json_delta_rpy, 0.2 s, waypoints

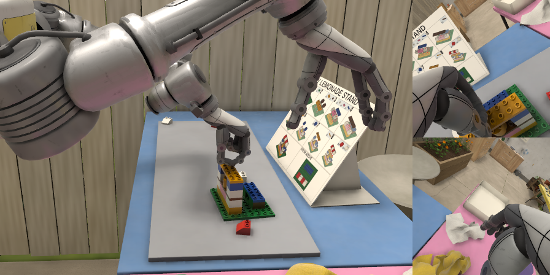R 690 -400 351, 0 0 -100, 100 0 0, 104, tips 9 -10 133, 25 112 135, 7 113 135, -11 113 131. L 597 -37 121, 0 0 -100, -99 -12 0, 0, tips 19 -46 122, 20 -55 123, 7 -48 68, -11 -46 60. Base. Camera 448 -998 538, 8 94 -34, 100 -8 2

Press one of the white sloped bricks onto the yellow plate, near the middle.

{"right": {"position": {"x": -1.5, "y": 0.2, "z": 0.8}, "rotation": {"roll": 0.0, "pitch": -0.1, "yaw": 0.0}}, "left": {"position": {"x": -1.4, "y": 0.4, "z": 1.7}, "rotation": {"roll": 0.0, "pitch": -0.1, "yaw": 0.0}, "thumb": {"thumb_x": 3.0, "thumb_y": -22.5, "thumb_z": -11.5}, "index": {"index_x": 5.0, "index_y": 21.5, "index_z": -14.5}, "middle": {"middle_x": 0.0, "middle_y": -0.6, "middle_z": 0.1}, "ring": {"ring_x": 0.0, "ring_y": 0.1, "ring_z": 0.0}}, "base": {"forward": -0.1, "left": 0.1, "turn_left": 0.0}}
